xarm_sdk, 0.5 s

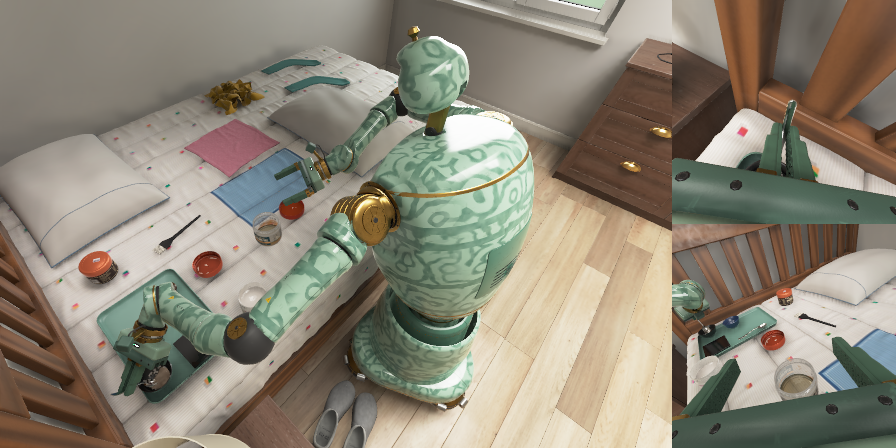R 502 213 211, 35 88 -32, 93 -37 0, 110. L 293 800 100, -34 74 -58, 91 42 0, 7. Base. Camera -158 587 923, 48 -44 -76, -65 -76 2
right.set_servo_cartesian([502.0, 212.9, 211.4, -179.5, -71.6, 67.6])
right.set_gripper_position(849)
left.set_servo_cartesian([292.5, 800.3, 100.4, -179.8, -54.4, 114.7])
left.set_gripper_position(52)
base.move(0.0, 0.0, 0.0)

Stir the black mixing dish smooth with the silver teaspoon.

right.set_servo_cartesian([502.3, 212.7, 211.0, -179.5, -71.6, 67.5])
left.set_servo_cartesian([267.1, 780.4, 88.7, -179.8, -42.5, 138.9])
left.set_gripper_position(0)
